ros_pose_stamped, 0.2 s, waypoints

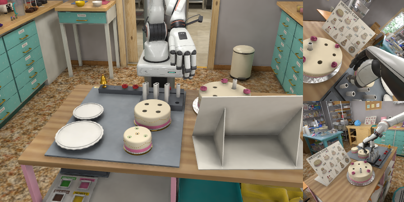R 604 190 174, 0 0 -100, 96 28 0, 28, tips 21 42 177, 34 91 178, 9 91 178, -14 57 94, -30 56 84. Base. Camera 1763 181 694, -86 -11 -50, -12 99 -2
pose: {position: {x: 0.6036, y: 0.1903, z: 0.1743}, orientation: {x: 0.602, y: 0.799, z: 0.000, w: 0.000}}
gripper: {position: 0.0277}
thumb: {thumb_x: 0.0213, thumb_y: 0.0421, thumb_z: 0.1766}
index: {index_x: 0.0337, index_y: 0.0911, index_z: 0.1784}
middle: {middle_x: 0.0088, middle_y: 0.0911, middle_z: 0.1784}
ring: {ring_x: -0.0139, ring_y: 0.0569, ring_z: 0.0938}
little: {little_x: -0.0300, little_y: 0.0556, little_z: 0.0841}
base: {forward: 0.0000, left: 0.0000, turn_left: 0.000}

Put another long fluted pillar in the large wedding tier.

pose: {position: {x: 0.6121, y: 0.1405, z: 0.1765}, orientation: {x: 0.609, y: 0.793, z: -0.001, w: 0.000}}
gripper: {position: 0.0278}
thumb: {thumb_x: 0.0214, thumb_y: 0.0418, thumb_z: 0.1767}
index: {index_x: 0.0337, index_y: 0.0909, index_z: 0.1786}
middle: {middle_x: 0.0088, middle_y: 0.0912, middle_z: 0.1784}
ring: {ring_x: -0.0140, ring_y: 0.0568, ring_z: 0.0939}
little: {little_x: -0.0295, little_y: 0.0557, little_z: 0.0841}
base: {forward: -0.0001, left: 0.0000, turn_left: 0.000}
